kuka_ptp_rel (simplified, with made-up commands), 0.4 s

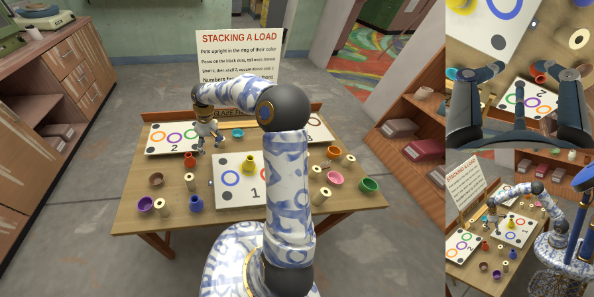R joints 3 33 31 89 -18 63 -58, 535 159 174, 0 0 -100, 0 100 0, 58, tips 0 -37 147, 33 19 147, -32 19 147. Torso joints 591. Base. Head -6 49. Camera 18 143 738, 66 -7 -75, -10 -99 0

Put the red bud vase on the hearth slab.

PTP_REL {A1 -10.41, A2 9.89, A3 -1.76, A4 -11.57, A5 -3.15, A6 2.00, A7 6.84}
GRIP(58.4)
